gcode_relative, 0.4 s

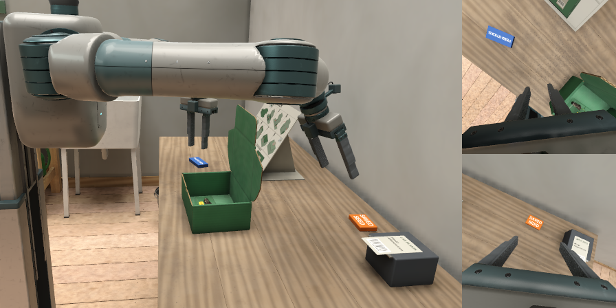R 743 -114 202, 48 3 -88, 23 -97 9, 111. L 413 300 151, 0 0 -100, 74 -68 0, 46. Base. Camera 247 -1040 542, 20 93 -30, 98 -20 5

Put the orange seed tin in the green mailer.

T1 G91 G1 X73.0 Y23.3 Z-56.1 A3.6 B-3.1 C-11.4 S115.5
